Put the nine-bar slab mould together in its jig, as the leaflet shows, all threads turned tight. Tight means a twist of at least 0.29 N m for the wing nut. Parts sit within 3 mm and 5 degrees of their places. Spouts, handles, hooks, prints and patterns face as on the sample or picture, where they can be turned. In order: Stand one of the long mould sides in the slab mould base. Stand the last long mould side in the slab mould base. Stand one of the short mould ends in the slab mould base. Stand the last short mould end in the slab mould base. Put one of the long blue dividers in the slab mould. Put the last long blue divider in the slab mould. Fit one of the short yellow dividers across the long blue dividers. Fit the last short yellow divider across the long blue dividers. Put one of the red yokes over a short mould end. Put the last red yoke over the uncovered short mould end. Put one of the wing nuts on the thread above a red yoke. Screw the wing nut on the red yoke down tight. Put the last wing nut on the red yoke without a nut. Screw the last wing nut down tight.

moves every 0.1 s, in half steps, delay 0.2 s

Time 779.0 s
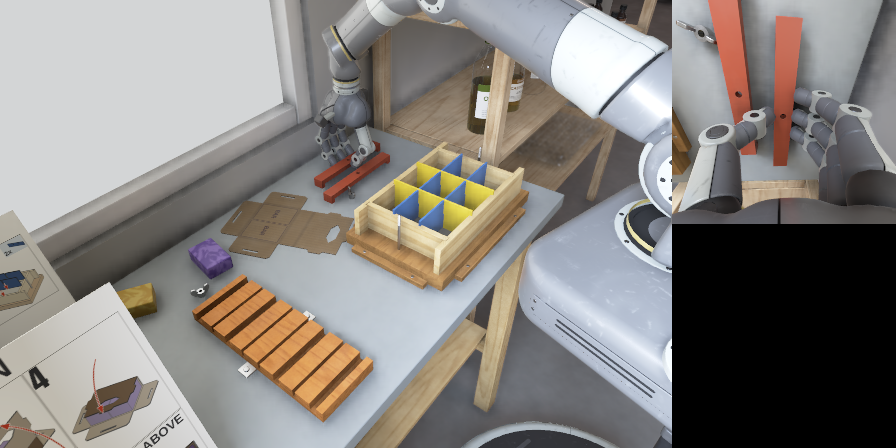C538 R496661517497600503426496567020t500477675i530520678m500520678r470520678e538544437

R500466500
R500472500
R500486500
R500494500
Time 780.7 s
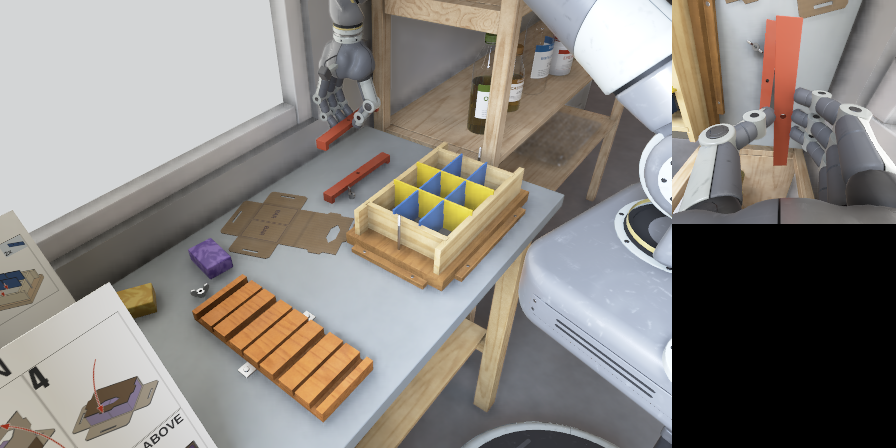C538 R499630507496600503415495552020t500476675i530520678m500520678r470519678e544519426

R528498394500444500500e533440452
R530498395499442499500
R529498396499444499500
R529498396499444499500
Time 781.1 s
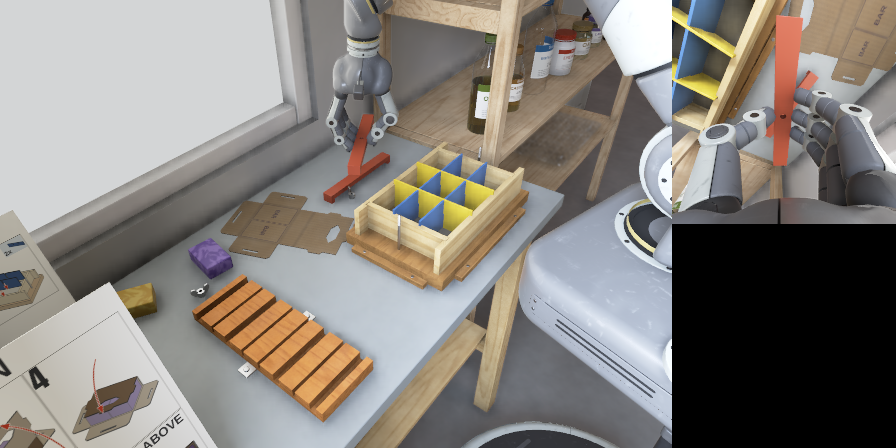C538 R505630484494600502401494512020t500476675i530520678m500520678r470519678e553503415

R529496396497444500500
R527498398497444500500
R527498398499444499500
R527500398499446499500
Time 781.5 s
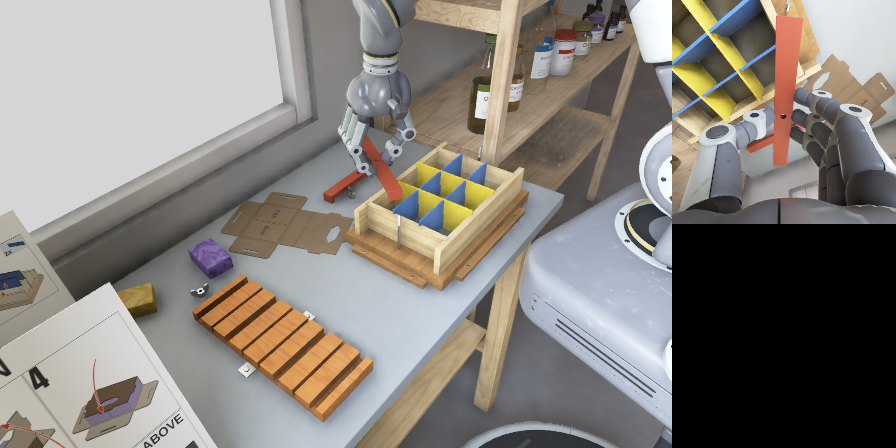C538 R512629461494600500405494468020t500476675i530520678m500520678r470519678e562493405

R526508408499450501500
R520518425499458501500
R512524456499476499500
R504526484499492499500i500493498r500492497
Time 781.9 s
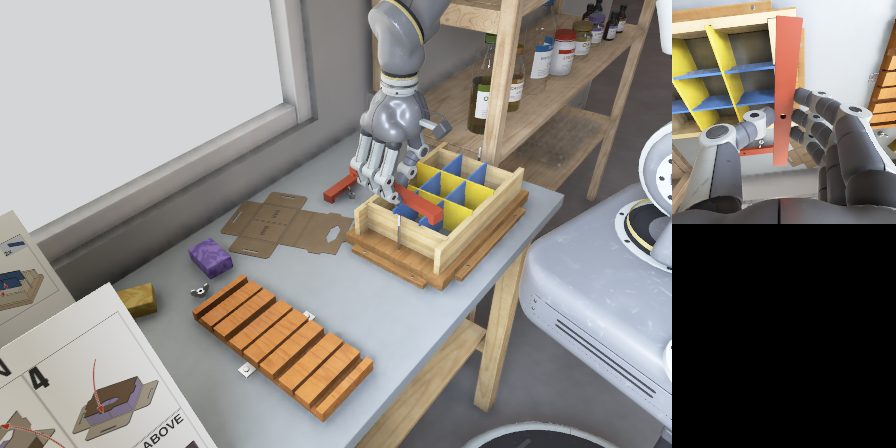C538 R518630438494600498427494432020t500476675i530520678m500520678r470519678e570487396

R500518497
R500508500
hold
hold
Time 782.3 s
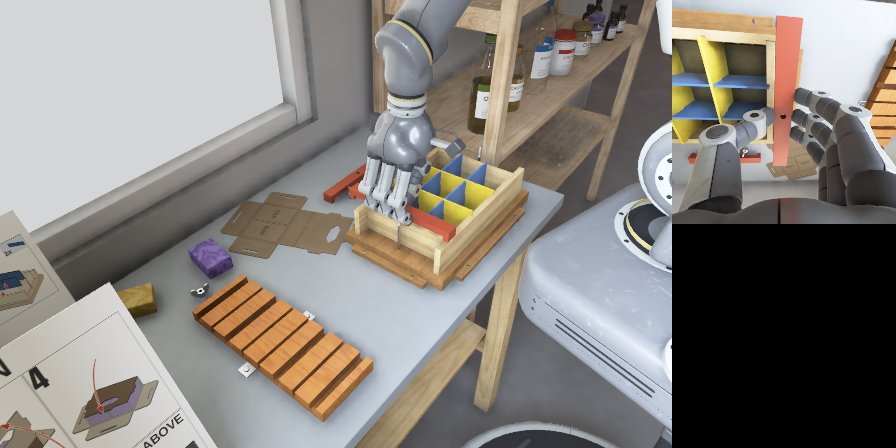C538 R519635433495600497435494424020t500476675i530520678m500520678r470519678e569487396

hold
hold
hold
R500502503499498499500
R500506503
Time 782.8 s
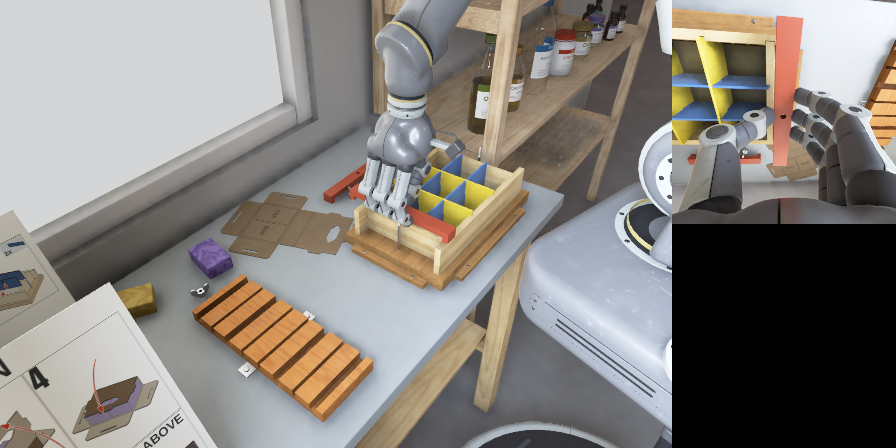C538 R519635432495600496435494425020t500476675i530520678m500520678r470519678e569488397

R500510503
R500510500
R500508500
R500506500
